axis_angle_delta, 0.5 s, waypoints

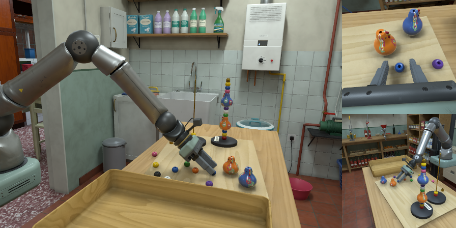R 284 -682 38, 3 -76 -65, -100 -4 0, 44. Camera -515 -803 406, 92 32 -22, 33 -94 2

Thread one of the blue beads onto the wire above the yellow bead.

position: 0.0 -0.2 -0.8; rotation: -0.94 -0.18 0.29 0.2
